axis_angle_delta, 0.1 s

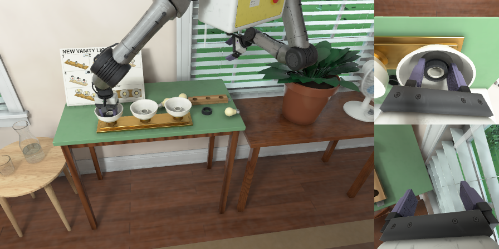R 267 -257 230, 72 19 -67, 64 -56 53, 94. L 326 472 83, 1 0 -100, 65 76 0, 49. Base. Camera -715 850 874, 60 -50 -63, -63 -78 2

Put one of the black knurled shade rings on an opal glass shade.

right position: 0.0 0.0 0.0
left position: 0.4 0.3 -0.1; rotation: 0.02 -0.01 -1.00 28.8; gripper: 3.9
base: 0.0 0.0 0.0
